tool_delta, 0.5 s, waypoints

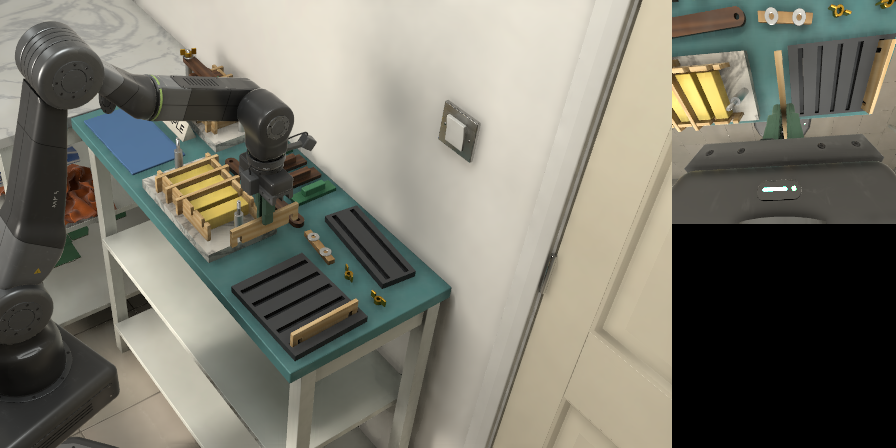R -55 1091 1239, 0 100 -1, 61 -1 -79, 7. Base. Camera 1234, 5 66 75, 100 -7 0

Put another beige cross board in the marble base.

R500385482500500500493 B500500500
